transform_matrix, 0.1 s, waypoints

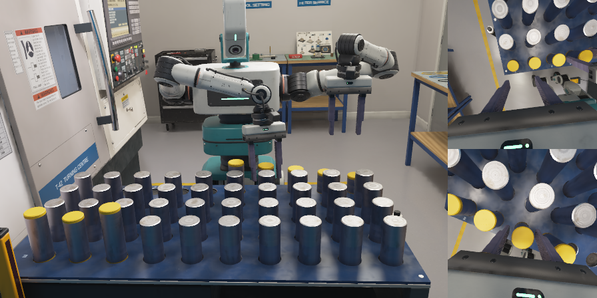R 418 107 56, 17 5 -98, 26 -97 0, 70. L 386 349 192, 0 0 -100, 0 -100 0, 70. Camera 1624 85 579, -94 -9 -34, -8 100 -4
right matrix: 0.951 0.258 0.167 0.418 0.254 -0.966 0.049 0.107 0.174 -0.004 -0.985 0.056; gripper: 0.070
left matrix: 1.000 0.001 -0.002 0.386 0.001 -1.000 -0.005 0.349 -0.002 0.005 -1.000 0.192; gripper: 0.070

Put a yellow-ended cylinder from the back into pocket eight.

right matrix: 0.952 0.259 0.163 0.419 0.254 -0.966 0.051 0.106 0.170 -0.007 -0.985 0.101
left matrix: 1.000 -0.001 0.000 0.386 -0.001 -1.000 -0.003 0.350 0.000 0.003 -1.000 0.193
